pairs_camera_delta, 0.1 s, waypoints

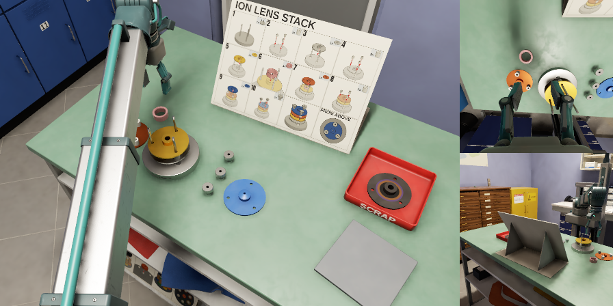R -188 -174 1019, 3 62 78, 90 33 -29, 54. Camera 845, -3 -62 -78

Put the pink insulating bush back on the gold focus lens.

position x=-11 y=+9 z=+79 rotation rx=-0.1 ry=+0.1 rz=+0.2
